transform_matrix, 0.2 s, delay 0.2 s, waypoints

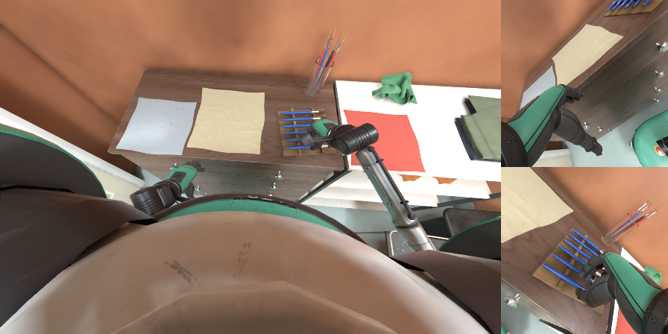R 406 -159 200, 1 0 -100, 98 20 1, 19, tips 15 30 124, 24 64 125, 6 64 125, -10 40 67, -22 39 60. L 204 218 167, 0 0 -100, -100 0 0, 96, tips 15 12 123, 21 -106 124, 4 -106 125, -13 -107 122, -28 -104 102. Base. Head 9 66. Camera 72 9 720, 38 6 -92, 15 -99 0
right matrix: -0.203 0.979 0.006 0.406 0.979 0.203 0.003 -0.159 0.002 0.007 -1.000 0.200; gripper: 0.019; thumb: 0.015 0.030 0.124; index: 0.024 0.064 0.125; middle: 0.006 0.064 0.125; ring: -0.010 0.040 0.067; little: -0.022 0.039 0.060
left matrix: 0.000 -1.000 0.000 0.204 -1.000 0.000 0.000 0.218 0.000 0.000 -1.000 0.167; gripper: 0.096; thumb: 0.015 0.012 0.123; index: 0.021 -0.106 0.124; middle: 0.004 -0.106 0.125; ring: -0.013 -0.107 0.122; little: -0.028 -0.104 0.102
base: 0.000 0.000 0.000
head: 0.150 1.148

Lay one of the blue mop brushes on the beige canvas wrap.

right matrix: -0.197 0.980 0.003 0.406 0.980 0.197 0.002 -0.158 0.002 0.003 -1.000 0.190; gripper: 0.020; ring: -0.011 0.040 0.066; little: -0.021 0.039 0.059
left matrix: 0.000 -1.000 0.000 0.204 -1.000 0.000 0.001 0.218 -0.001 0.000 -1.000 0.168
head: 0.147 1.147
